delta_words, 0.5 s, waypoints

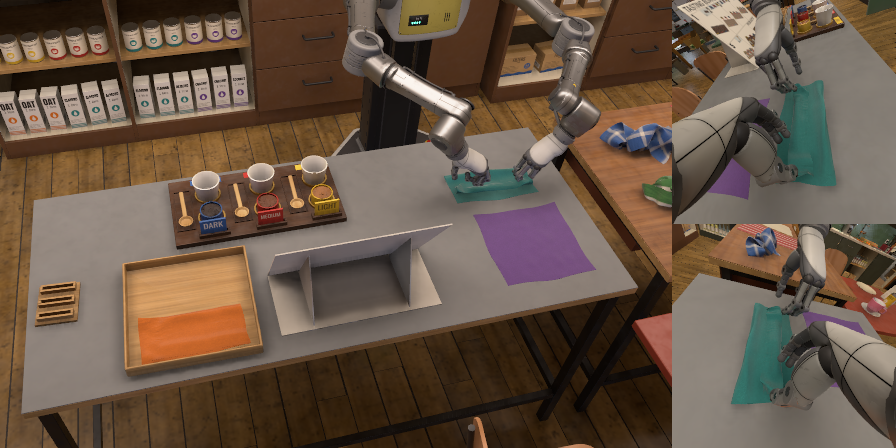R 428 1352 1425, -7 97 25, 98 11 -15, 45, tips 14 20 134, 25 81 135, 7 81 135, -11 43 71. L 612 1347 1460, -6 97 24, 79 -10 61, 44, tips 14 -20 134, 25 -81 135, 7 -81 135, -11 -43 71. Base. Camera 2231, 3 74 67, 100 -3 0

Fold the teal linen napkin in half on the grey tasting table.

R left 1 up 1 away 3 tipnear 1 cw 5 close 1t501500500i500500500m500500500r500500500 L away 4 tipnear 1 ccw 5 open 1t500500500i500500500m500500500r500500499 B500500500
